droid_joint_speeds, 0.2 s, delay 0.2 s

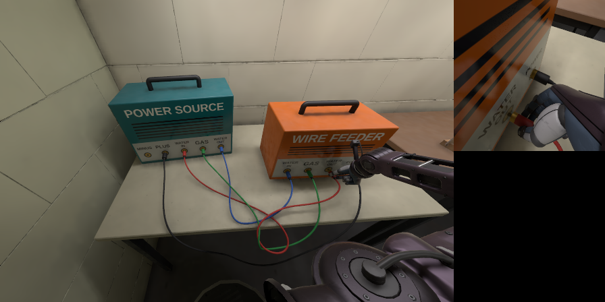R joints 62 107 -94 94 79 -41 117, 300 -597 864, 54 28 -80, -26 -84 -47, 10, tips 12 28 104, 19 51 105, 5 50 105, -9 36 47, -19 35 43. Torso joints 636. Base. Head -24 43. Camera 124 -37 1363, 67 -30 -68, -41 -91 0

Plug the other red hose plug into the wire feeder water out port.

[0.00, -0.18, 0.08, -0.12, -0.03, -0.09, 0.06, 1.00, 0.024, 0.071, -0.100, -0.006, -0.050, -0.040, -0.002, -0.046, -0.040, 0.000, 0.000, 0.000, 0.000, 0.000, 0.000, 0.000, -0.001, 0.001, -0.01, 0.00, 0.00]
